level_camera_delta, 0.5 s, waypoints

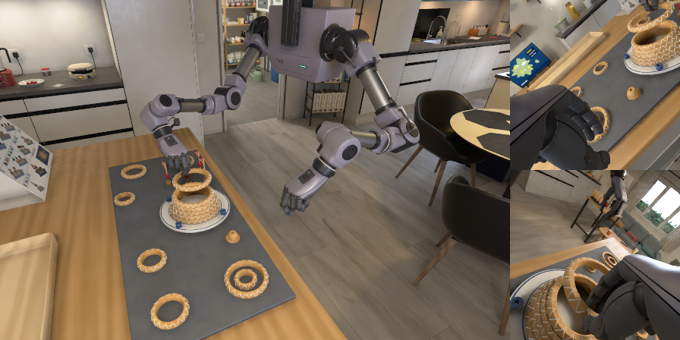R -254 574 921, 7 100 -7, 71 -9 -70, 8, tips 15 34 124, 21 58 126, 5 58 125, -12 43 56, -28 40 51. L 124 548 678, 0 100 0, 96 0 28, 22, tips 15 -28 125, 22 -66 125, 5 -65 125, -11 -40 66, -27 -38 59. Base. Camera 1583, 0 53 85, 100 -1 0

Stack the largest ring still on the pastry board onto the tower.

R498527499500500501492t501518494i499491496m500490495r500500500l500500500 L500500500500500500501t500501500i500500500m500500500r500500500l500500499 B500500500
